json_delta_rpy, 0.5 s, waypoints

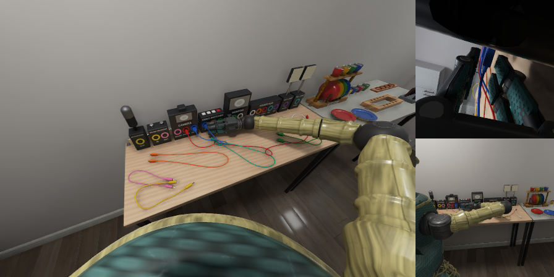R 711 38 901, -27 96 -2, 1 -2 -100, 25. Base. Head 5 46. Camera 131 6 1415, 70 6 -72, 8 -100 0

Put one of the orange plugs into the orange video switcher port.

{"arm": {"position": {"x": 2.2, "y": -24.7, "z": 15.5}, "rotation": {"roll": -0.4, "pitch": -0.2, "yaw": 0.0}, "grip": 0.32}, "base": {"forward": 0.0, "left": 0.0, "turn_left": -0.1}}
